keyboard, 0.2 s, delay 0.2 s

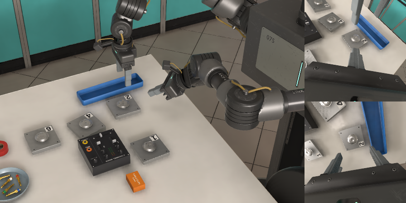R -93 1089 1439, 0 100 0, -37 0 93, 80. L 8 1124 1387, -74 61 26, 33 0 94, 0. Camera 1230, 0 64 77, 100 -1 0

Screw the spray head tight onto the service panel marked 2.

-
